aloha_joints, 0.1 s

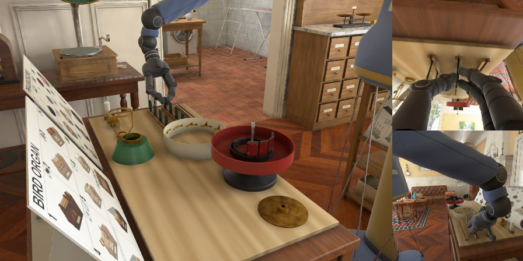R joints 96 60 -121 77 -53 50 -72, 781 -477 61, -7 68 -73, -99 -11 -1, 0, tips 0 -10 176, 15 10 178, -15 10 177. Torso joints 737. Camera 1069 731 493, -30 -86 -42, -94 33 0
[1.680, 1.042, -2.105, 1.340, -0.927, 0.870, -1.255, 0.00, 0.000, -0.010, 0.176, 0.015, 0.010, 0.178, -0.015, 0.010, 0.177, 0.737]

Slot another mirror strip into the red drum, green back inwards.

[1.713, 1.053, -2.101, 1.360, -0.956, 0.869, -1.251, 0.00, 0.000, 0.017, 0.160, 0.015, -0.015, 0.165, -0.015, -0.011, 0.167, 0.737]
